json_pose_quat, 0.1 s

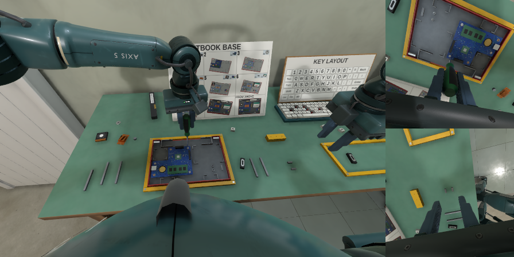R 325 -393 975, 0 0 -100, -100 0 0, 34. L 435 -15 957, 1 0 -100, -13 99 -1, 22. Base. Head -5 48. Camera 108 -7 1299, 67 -6 -74, -9 -100 0
{"right": {"position": [0.325, -0.393, 0.975], "rotation": [0.001, -0.708, 0.706, -0.001], "gripper": 0.034}, "left": {"position": [0.435, -0.015, 0.957], "rotation": [0.003, -0.064, 0.998, -0.003], "gripper": 0.022}, "base": [0.000, 0.000, 0.000], "head": [-0.085, 0.837]}

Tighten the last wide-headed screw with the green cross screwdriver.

{"left": {"position": [0.434, -0.014, 0.958], "rotation": [0.003, -0.320, 0.947, -0.002], "gripper": 0.000}}
